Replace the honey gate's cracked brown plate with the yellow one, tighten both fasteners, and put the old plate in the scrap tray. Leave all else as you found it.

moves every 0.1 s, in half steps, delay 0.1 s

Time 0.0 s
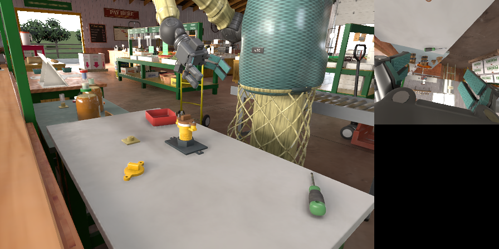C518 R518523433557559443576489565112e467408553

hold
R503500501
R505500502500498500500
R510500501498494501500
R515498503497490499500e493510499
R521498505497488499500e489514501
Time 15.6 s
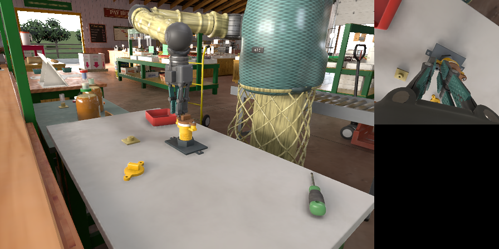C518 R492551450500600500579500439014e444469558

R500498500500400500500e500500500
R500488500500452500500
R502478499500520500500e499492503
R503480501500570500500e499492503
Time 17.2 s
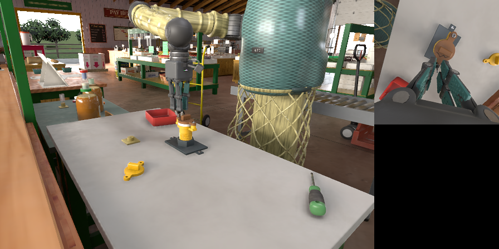C518 R492548450500600500426500433014e444466558

R502500499500602500500
R501500502500602500500e499496503
R500498500500604500500e499496503
R500500500500602500500e500500500
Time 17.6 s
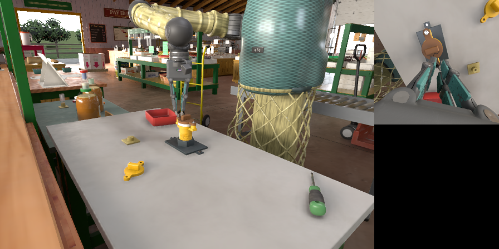C518 R492548450500600500400500503014e444465558

R500500500502602499500
R502500499502602499500e500496500
R502498499500604500500
R501500502500604500500e499494503
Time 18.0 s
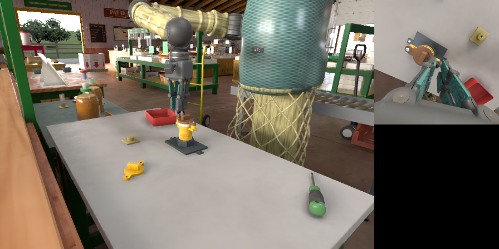C518 R492548450500600500431500572014e444464557

R500500500500602500500e499496503
R500500500500602500500e499498503
R500500500500600500500
R502510499500578500500e501502497
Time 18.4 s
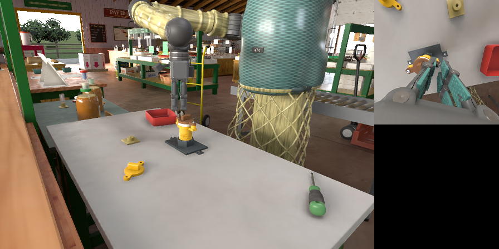C518 R492548450500600500500500600014e444463557

R502520499500544500500e499514498
R500520500500518500500e498510501
hold
R503500501500500500500
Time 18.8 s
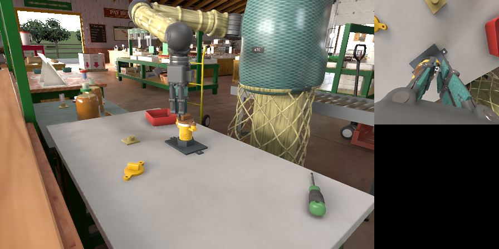C518 R492552450500600500530500596014e445464557

R503498501
hold
hold
R500500500500458500500
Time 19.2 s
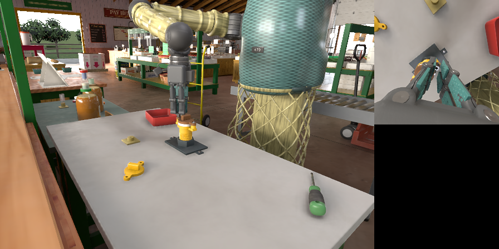C518 R492551450500600500529500596014e445463557

R500500500500418500500e500504500
R500498500500402500500e497512504
R500500500500400500500
R500500500500398500500e501504497
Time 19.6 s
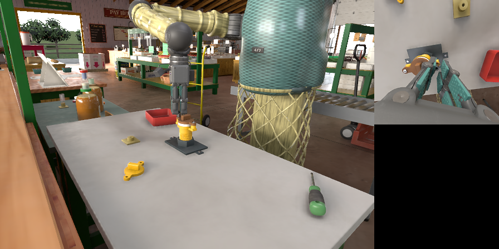C518 R492551450500600500472500596014e444464557

R500500500500396500500e500506500
R500500500500396500500e500506500
R500500500498400501500e500504500
R500500500498398501500e497506504
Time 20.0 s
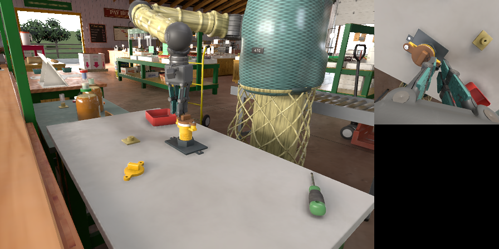C518 R492551450501600500413500550014e444465557

R500500500500396500500e497506504
R500500500500396500500e501504497
R500500500498396501500e500504500
R500500500498396501500e500504500
